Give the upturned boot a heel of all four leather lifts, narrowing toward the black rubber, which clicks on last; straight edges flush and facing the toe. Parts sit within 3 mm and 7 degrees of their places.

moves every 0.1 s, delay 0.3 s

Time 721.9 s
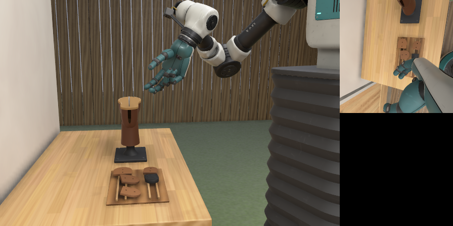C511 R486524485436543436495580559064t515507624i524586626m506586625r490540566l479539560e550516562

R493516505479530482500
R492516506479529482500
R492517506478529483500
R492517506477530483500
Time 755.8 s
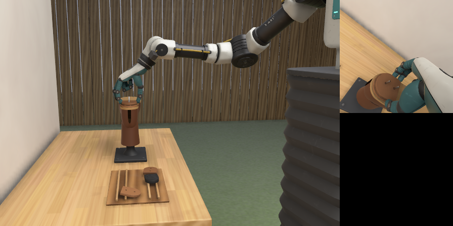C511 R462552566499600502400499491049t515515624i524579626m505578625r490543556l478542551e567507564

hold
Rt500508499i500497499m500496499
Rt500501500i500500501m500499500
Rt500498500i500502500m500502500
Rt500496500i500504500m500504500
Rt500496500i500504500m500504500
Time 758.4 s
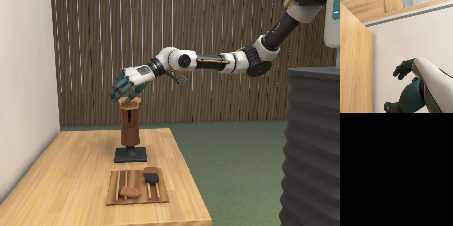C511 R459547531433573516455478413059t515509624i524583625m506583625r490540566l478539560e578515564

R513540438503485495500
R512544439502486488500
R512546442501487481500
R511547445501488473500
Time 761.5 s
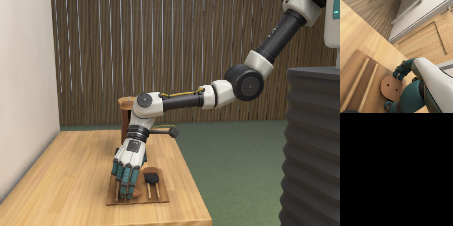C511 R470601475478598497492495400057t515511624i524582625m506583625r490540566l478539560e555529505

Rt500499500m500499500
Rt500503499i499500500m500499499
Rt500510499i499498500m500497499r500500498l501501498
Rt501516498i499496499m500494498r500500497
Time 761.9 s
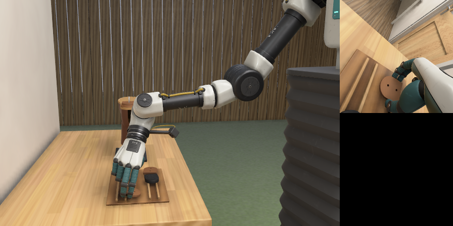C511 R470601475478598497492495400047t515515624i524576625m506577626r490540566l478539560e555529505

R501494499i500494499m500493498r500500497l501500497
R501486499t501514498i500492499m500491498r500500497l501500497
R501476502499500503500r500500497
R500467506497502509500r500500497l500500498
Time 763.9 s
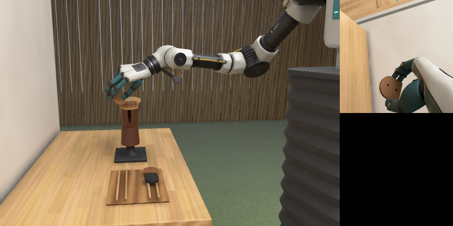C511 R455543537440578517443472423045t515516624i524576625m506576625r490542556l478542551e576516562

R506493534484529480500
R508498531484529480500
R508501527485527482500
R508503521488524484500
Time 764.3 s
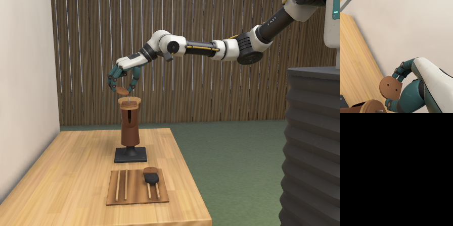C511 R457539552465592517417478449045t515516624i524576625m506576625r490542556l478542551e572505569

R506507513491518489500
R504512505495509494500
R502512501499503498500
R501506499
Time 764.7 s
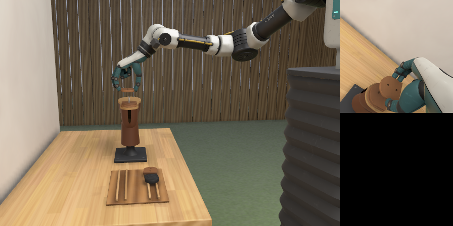C511 R461540563495600503401496489045t515516624i524576625m506576625r490542556l478542551e568502569

hold
hold
hold
R502500499501499500500
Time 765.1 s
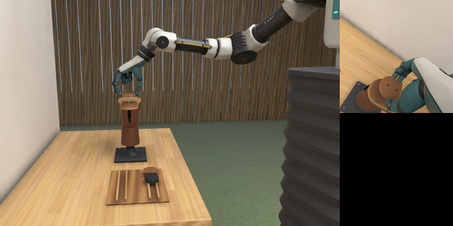C511 R462545564499600500400499495045t515516624i524576625m506576625r490542556l478542551e567504567

R502502499
R502503499
R501503499
R501504499
R501504499501500501500
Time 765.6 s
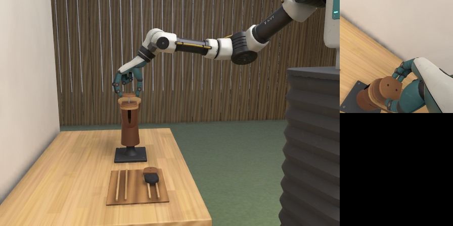C511 R462545564499600501400499494045t515516624i524576625m506576625r490542556l478542551e567505566

R501504499
R501504499
R501504499
R501504499
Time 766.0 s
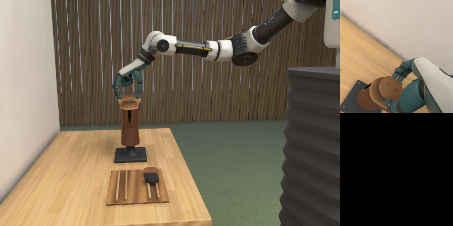C511 R462548564498600502400498494045t515516624i524576625m506576625r490542556l478542551e567506566

R501503499
R501503499
hold
R501500499
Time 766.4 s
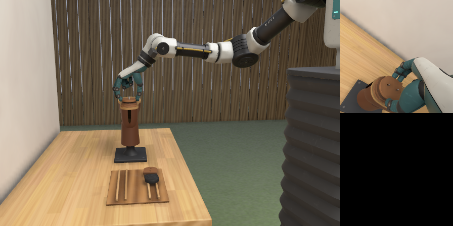C511 R462550564498600502400498494045t515516624i524576625m506576625r490542556l478542551e568507565

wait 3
Rt500511499i499495500m500494499r500501500
Rt500504500i500498500m500498500
Rt500499500i500501500m500501500r500499500
Rt500497500i500503500m500503500r500499500
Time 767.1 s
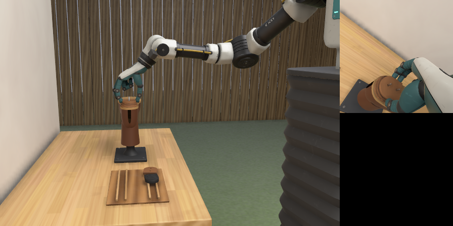C511 R462551564498600502400498494045t515516624i524576625m506576625r490542556l478542551e568508564

Rt500495500i500505500m500505500
Rt500494500i500507500m500507500r500499504l500498503
Ri500505500m500505500l501497505
Rt500498500r500499507l500499503
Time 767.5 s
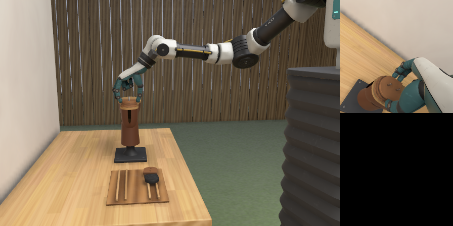C511 R462551564498600502400498494050t515514624i524578625m506579626r490542556l478542551e568508564

R501496499l501498503
R501489499t500501500r500500504l501499503
R501481499500499500500r500500502l501499503
R499477497503492502500r500500502
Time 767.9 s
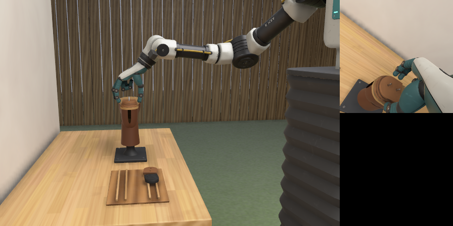C511 R462551564498600502400498494060t515509624i524584625m506584626r490540561l478540555e568508564

R497480494507485504500l500500502
R495484489511477507500
R494488485514472510500
R494491483516469512500
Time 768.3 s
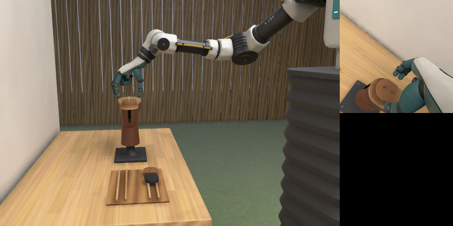C511 R461545564496600504401497487060t515509624i524584625m506584626r490540565l479538558e567505567

R495493482517469513500
R495496480517470513500
R496498479518470514500
R497502477517471514500
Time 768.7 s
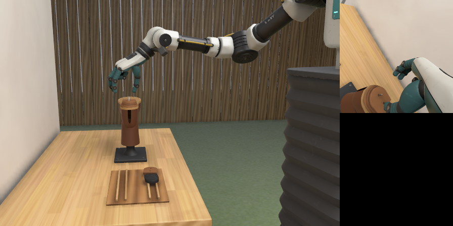C511 R458541559479596519414491451060t515509624i524584625m506584626r490540566l479539559e568503568

R498504477517471514500
R500508475516473513500
R502511474516473512500
R505517472515474510500
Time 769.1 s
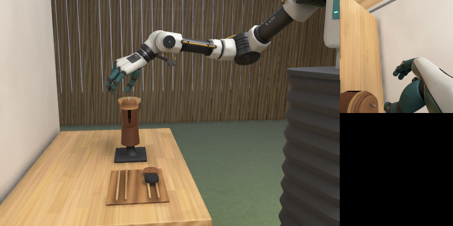C511 R455540552456586527438492422060t515510624i524584625m506584626r490540566l479539559e570505567

R509524470514475508500
R516536466511476503500
R523547463508479496500
R528552464503485486500
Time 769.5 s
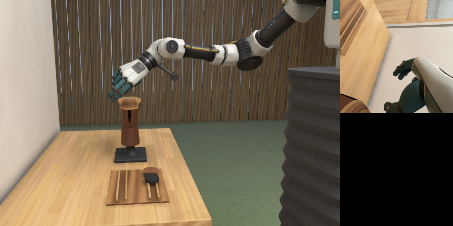C511 R455546541432570522474505404060t515510624i524584625m506584626r490540566l479539559e571510565

R531553467498491478500
R531550473494498471500
R530546478492503466500
R527541482491506464500
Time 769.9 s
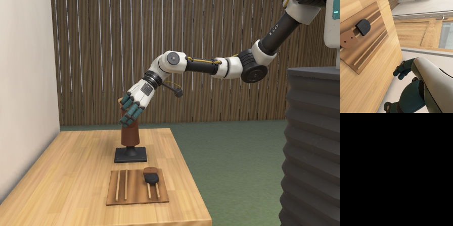C511 R462562529432572512498514401060t515510624i524584625m506584626r490540566l479539559e572520556

R523537485492508465500
R518532489494508471500
R513528492496507477500
R508521495499504487500
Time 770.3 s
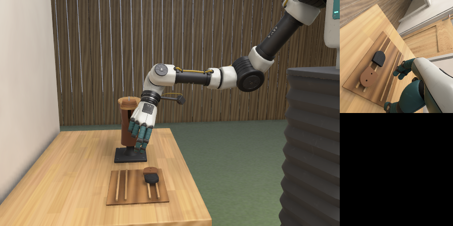C511 R477584518473596502500502400060t515510624i524584625m506584626r490540566l479539559e566526543

R504515497
R502507500
R501501500500500500500
hold
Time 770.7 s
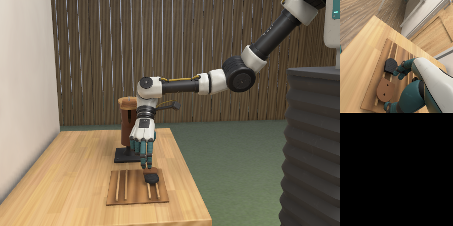C511 R482594515499600498493498400060t515510624i524584625m506584626r490540566l479539559e556525532

hold
hold
R501499500
R502501500
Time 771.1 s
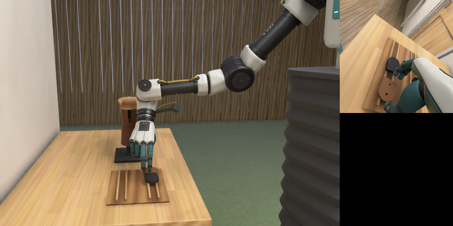C511 R482596515500600499493499400060t515510624i524584625m506584626r490540566l479539559e555525530

R502503500500499501500
R502504500
R501504500
R501504499
R501503499
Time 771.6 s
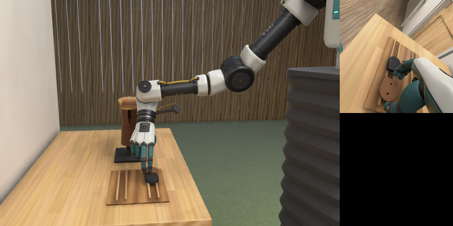C511 R482598516500600499493498400060t515510624i524584625m506584626r490540566l479539559e555525530

R501503499
R501502499
hold
hold
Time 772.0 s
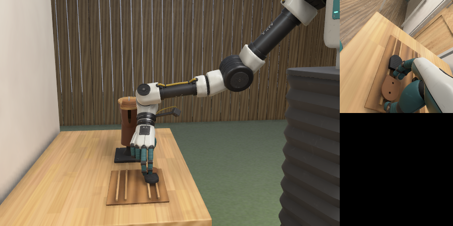C511 R482600516500600498493498400060t515510624i524584625m506584626r490540566l479539559e554524529

R502498500
Rm500500499
hold
hold
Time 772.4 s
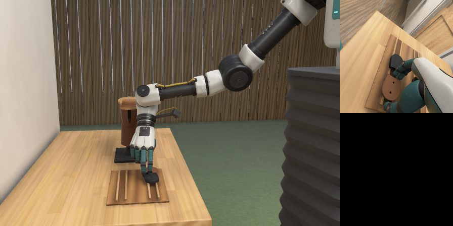C511 R482601516500600498493498400060t515510624i524584625m506584626r490540566l479539559e553524528

Rt500505500i500495500m500495500
hold
R501499499i500495500
Rt500504500i500495500m500495500
Rt500504500i500495500
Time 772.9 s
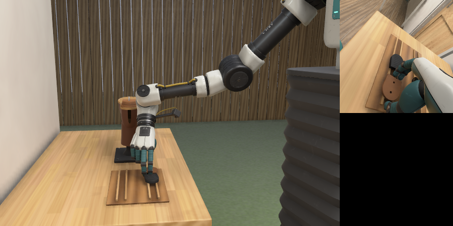C511 R482601516500600499493498400058t515511625i524583625m506583625r490540566l479539559e553524528

Rt500499500i500499500m500501500
Rt500506500i499498500m500499500
Rt501512498i499496499m500496499r500500497l501501498
Rt501516498i499493499m500493499
Rt501514498r500500497l501501497
R502495499t501514498i499490499m500492499r500500497
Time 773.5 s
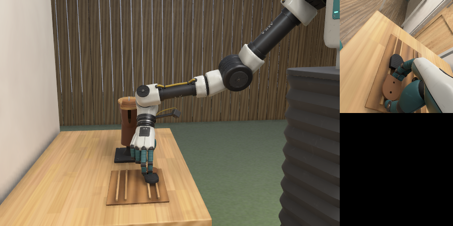C511 R482601516500600499493498400049t515514625i524578626m506579625r490540566l479539559e553524528

R502489499l500500498
R501480500501501501500r500500497l500500498
R500471500502503503500
R499467500503506507500i500492499m500493498r500501497l500501498
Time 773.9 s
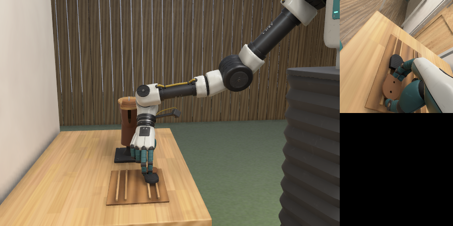C511 R482601516500600499493499400047t515516624i523577626m506578625r490540562l479540556e553524528

R497469499504512514500
R494467499504517520500r500501498l500501498
R491461499503521524500
R488453501500523526500r500501498l500501498
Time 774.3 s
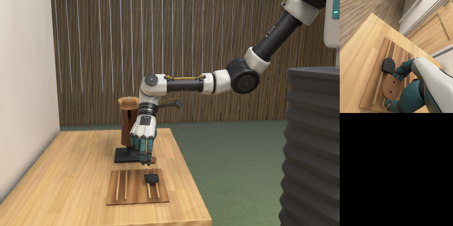C511 R481590516493600502488501401047t515515624i524577626m506577625r490541559l479540553e560527534

R487450503497524527500
R487451505495524526500
R487453506493522523500
R487457507491520520500
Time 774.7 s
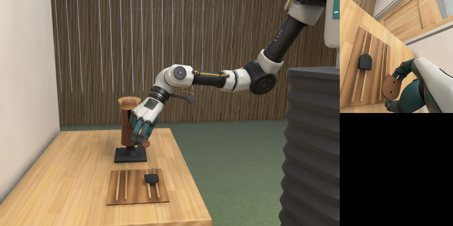C511 R476575517465593511460496408047t515515624i524577626m506577625r490542557l478541551e577529546

R487460509490519516500
R488464510490518513500
R488467511490517510500
R489470512489517508500
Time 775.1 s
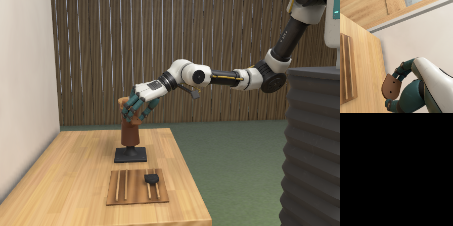C511 R471559519445582516442476422047t515515624i524577626m506577625r490542556l478542551e587529552

R489473513489517507500
R490475514488518506500
R490478514487519505500
R490480517485521505500
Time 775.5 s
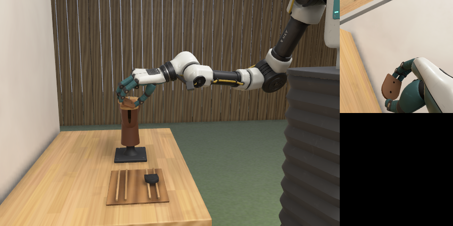C511 R466546524438576518431456442047t515515624i524577626m506577625r490542556l478542551e588528553

R491482520483523505500
R492484522482526504500
R493487524480529504500
R495491525480531503500
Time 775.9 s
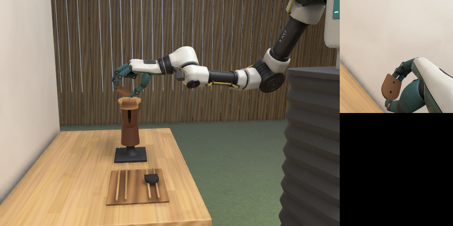C511 R462536531437575520423442475047t515515624i524577626m506577625r490542556l478542551e586528552

R497494526480533501500
R499497526481533499500
R500500525481533497500
R500502524482533494500
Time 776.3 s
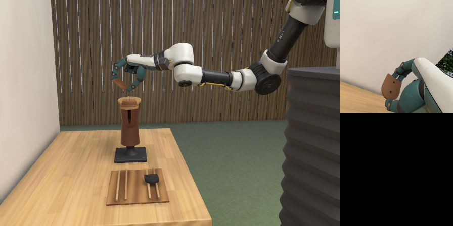C511 R460532541442578523425438521047t515515624i524577626m506577625r490542556l478542551e581530548

R501504523482533491500
R502506522482532489500
R504508521483532487500
R504509519483531485500
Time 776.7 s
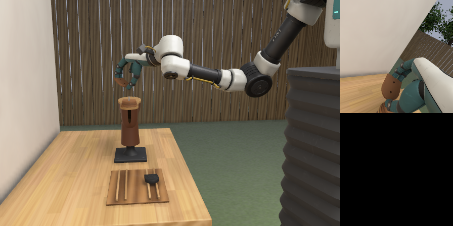C511 R460533550454585525439449561047t515515624i524577626m506577625r490542556l478542551e572530540

R504508517483529483500
R504508513484525484500
R504508510487519487500
R504511506491513490500
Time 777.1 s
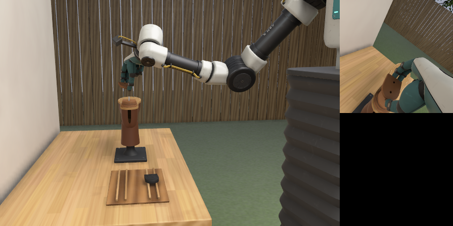C511 R461536559477596518466475591047t515515624i524577626m506577625r490542556l478542551e556525532

R503513502495507495500
R502512499
R502506499
hold
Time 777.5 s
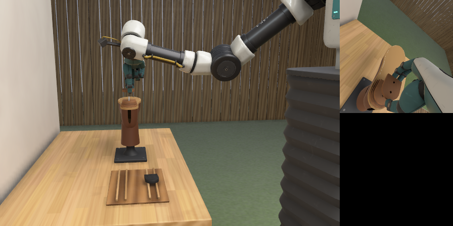C511 R463542563500600502492498600047t515515624i524577626m506577625r490542556l478542551e544516528

R501498499
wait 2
R501500499501499499500
R502501499501498499500
R502503499
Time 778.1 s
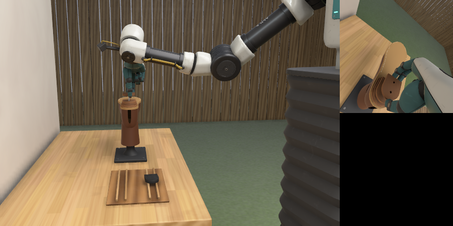C511 R463545563500600502493498600047t515515624i524577626m506577625r490542556l478542551e544515528

R502504499
R501504500
R501504499
R501504499
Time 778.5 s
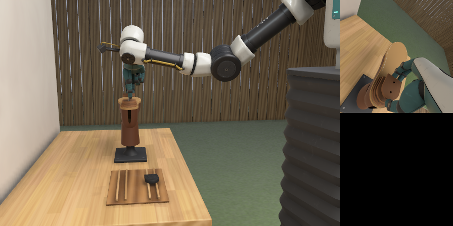C511 R463545563501600502491498600047t515515624i524577626m506577625r490542556l478542551e544516527

R502504499
R502503500
hold
hold
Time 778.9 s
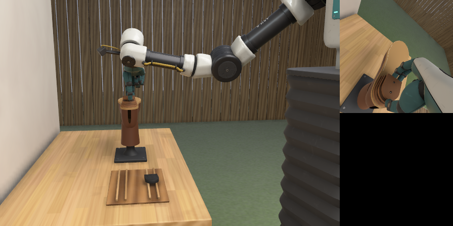C511 R463548563501600502491498600047t515515624i524577626m506577625r490542556l478542551e544516527

R501498499
hold
hold
hold
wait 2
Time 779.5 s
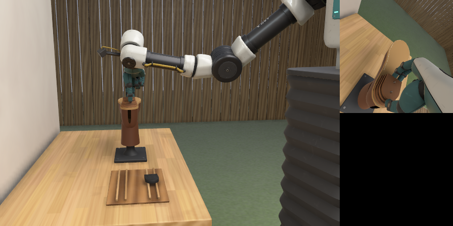C511 R463549563501600502491498600047t515515624i524577626m506577625r490542556l478542551e545516527

Rt500508499i500496499m500497499r500501500
Rt500499500i500499500m500499500r500500499
Rt500498500i500502500m500502500r500499500
Rt500496500i500504500m500504500r500499500
Rt500496500i500505500m500505500
Rr500501500
Rt500499500i500503500r500500503l500499501
